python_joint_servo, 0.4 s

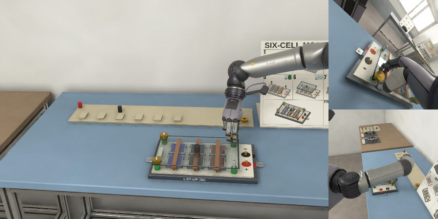R joints 96 40 64 69 143 76 80, 508 -139 57, -3 1 -100, -42 91 2, 30, tips 13 18 104, 20 60 106, 4 60 105, -8 36 47. Torso joints 795. Base. Camera -166 706 694, 68 -57 -45, -66 -75 -5
arm.servo_j([1.676, 0.692, 1.116, 1.198, 2.488, 1.324, 1.392])
arm.gripper.move(0.030)
arm.move_thumb(0.013, 0.018, 0.104)
arm.move_index(0.020, 0.060, 0.106)
arm.move_middle(0.004, 0.060, 0.105)
arm.move_ring(-0.008, 0.036, 0.047)
torso.move(0.795)
base.move(0.000, 0.000, 0.000)

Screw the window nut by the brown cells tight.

arm.servo_j([1.624, 0.320, 1.088, 0.829, 2.239, 1.873, 0.500])
arm.gripper.move(0.033)
arm.move_thumb(0.013, 0.017, 0.104)
arm.move_index(0.020, 0.062, 0.105)
arm.move_middle(0.005, 0.062, 0.105)
arm.move_ring(-0.008, 0.034, 0.054)
